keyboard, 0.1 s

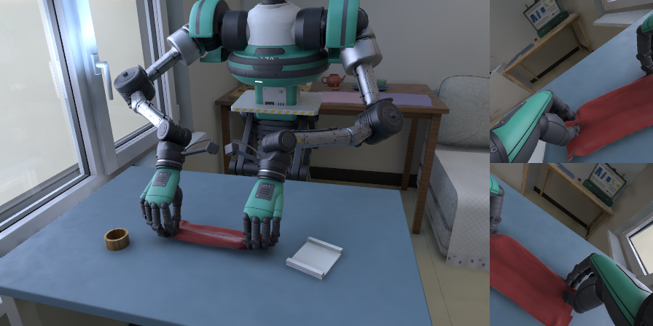R -179 455 702, 6 100 -4, -30 -2 -96, 9, tips 15 30 124, 21 52 124, 3 57 126, -13 48 122, -27 50 110. L 4 456 648, -9 100 0, 29 2 96, 1, tips 16 -34 125, 22 -51 126, 4 -49 125, -13 -47 122, -28 -48 109. Base. Camera 478, -1 39 92, 100 3 0

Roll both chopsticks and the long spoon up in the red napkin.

R> r12 s1 k3 j1 x9 thumb 1 1 1 middle 0 -1 0 little 0 -1 0 L> a1 r11 k2 j1 x1
